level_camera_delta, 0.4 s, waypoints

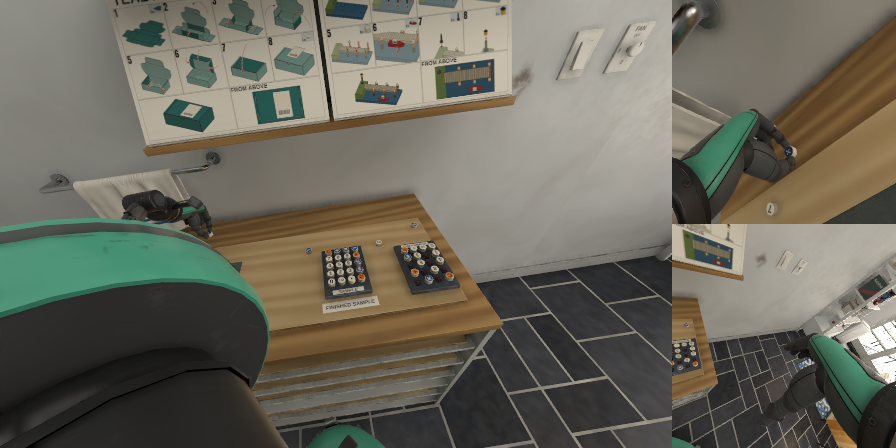R 337 3 169, 0 100 0, 68 0 74, 96, tips 15 -12 123, 21 106 124, 4 106 125, -13 107 122, -28 104 102. L -467 459 546, -1 100 1, 2 1 -100, 5, tips 15 -32 124, 16 -60 125, 7 -44 65, -10 -41 58, -21 -40 53. Base. Head 43 34. Camera 1283, -7 65 76, 99 10 0

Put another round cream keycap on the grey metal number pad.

R500500500 L624499549500484499495t501491497i502509497m500499498r499499498l500499498 B500500500
